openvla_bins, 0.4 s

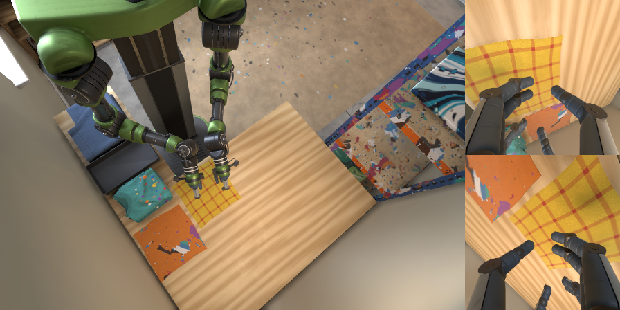R -157 167 1293, 9 61 79, -13 -78 62, 27, tips 0 -22 144, 12 22 146, -12 22 146. L -50 136 1310, -4 64 77, 43 70 -57, 27, tips 0 22 144, 12 -22 146, -12 -22 146. Base. Camera 1399, 7 -30 -95

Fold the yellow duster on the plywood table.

115 141 136 159 100 102 60 128 125 129 128 129 129 128 129 129 126 121 143 162 119 118 62 128 136 131 128 122 130 128 122 130 128 128 128
